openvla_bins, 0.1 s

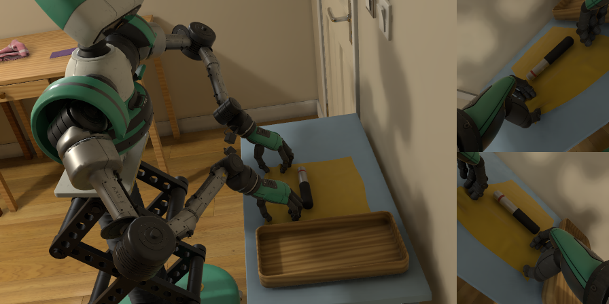R 132 161 1346, 19 80 57, 97 -24 2, 45, tips 15 19 124, 21 77 125, 4 81 125, -12 79 122, -28 81 109. L 131 49 1514, 18 82 54, -97 6 22, 33, tips 16 -28 122, 21 -73 125, 4 -79 124, -12 -79 122, -28 -81 109. Base. Camera 1673, -16 -82 -55

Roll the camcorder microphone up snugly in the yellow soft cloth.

128 128 128 128 128 128 22 129 136 125 128 122 126 128 124 127 128 125 128 128 125 128 129 128 128 128 128 128 2 128 130 129 128 128 128 128 130 128 128 131 128 128 131 129 128 128 128
